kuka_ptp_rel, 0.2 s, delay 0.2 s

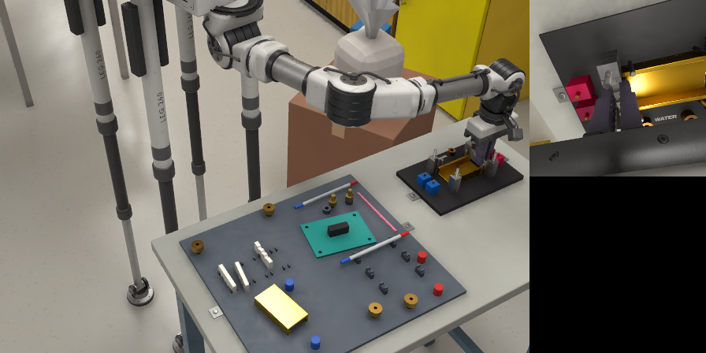R joints 9 95 -96 80 96 -85 86, 748 310 31, 0 0 -100, -25 -97 0, 7. Torso joints 665. Base. Camera 1258 -885 1038, -54 52 -66, 70 72 0

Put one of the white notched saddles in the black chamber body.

PTP_REL {A1 -0.05, A2 -0.24, A3 -0.12, A4 -0.09, A5 -0.19, A6 0.14, A7 -0.03}
GRIP(0.1)
